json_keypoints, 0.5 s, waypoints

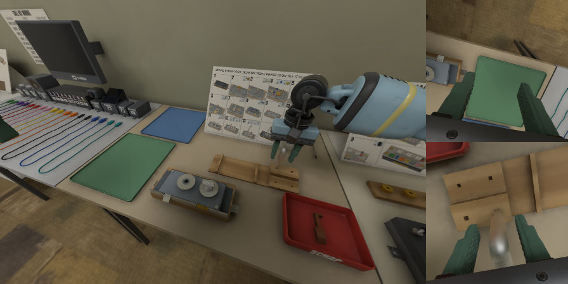R 534 -247 81, -6 3 -100, 35 94 0, 45. L 403 301 305, 1 -1 -100, 33 95 0, 54. Base. Camera 223 -5 418, 76 -4 -65, -5 -100 0
{"right": {"points": [541.2, -250.4, 201.1, 522.2, -277.4, 81.3, 545.0, -216.8, 81.5]}, "left": {"points": [402.1, 302.1, 424.9, 414.9, 336.3, 304.8, 390.7, 266.6, 305.0]}, "base": [0.0, 0.0, 0.000]}

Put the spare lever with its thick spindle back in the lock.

{"right": {"points": [541.3, -250.5, 201.4, 530.2, -256.6, 81.6, 537.3, -237.7, 81.7]}, "left": {"points": [402.4, 302.9, 425.3, 415.4, 336.2, 305.0, 391.0, 266.6, 305.7]}, "base": [0.1, 0.3, 0.000]}
